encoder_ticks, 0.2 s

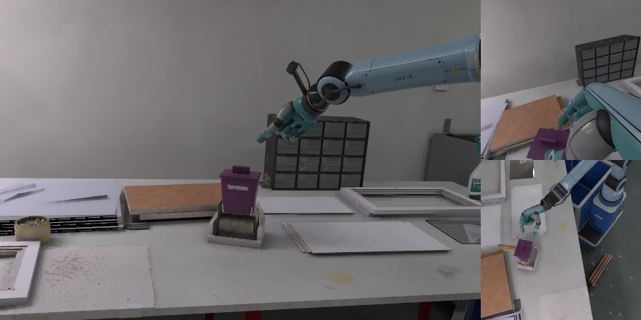R joints 98 4 18 81 149 -27 -84, 123 -775 313, 27 -65 -71, -92 -38 0, 28, tips 18 24 148, 18 88 149, 7 52 88, -12 47 78, -26 46 71. Camera 1079 -207 483, -81 -54 -21, -57 82 6
3164,2088,2248,2973,3746,1740,1096,28,18,24,148,18,88,149,7,52,88,-12,47,78,-26,46,71

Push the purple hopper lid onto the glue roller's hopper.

done
